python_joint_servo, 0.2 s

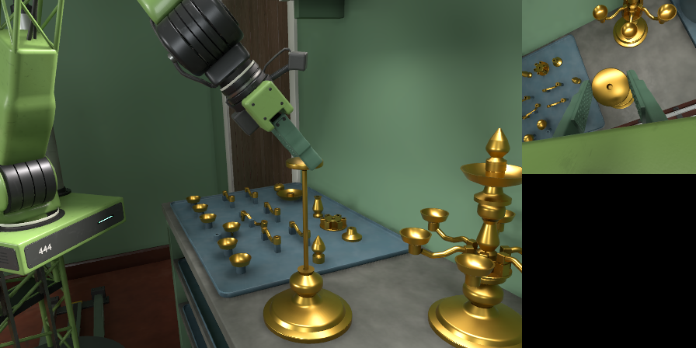R joints 16 26 110 61 32 -100, 852 -109 1030, 52 34 -79, 55 -83 1, 54. Torso joints 538. Base. Camera 1014 -697 1170, -37 89 -25, 93 37 -5
arm.servo_j([0.278, 0.449, 1.924, 1.067, 0.562, -1.743])
arm.gripper.move(0.054)
torso.move(0.538)
base.move(0.000, 0.000, 0.000)

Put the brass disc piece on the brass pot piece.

arm.servo_j([0.279, 0.452, 1.926, 1.076, 0.561, -1.752])
arm.gripper.move(0.044)
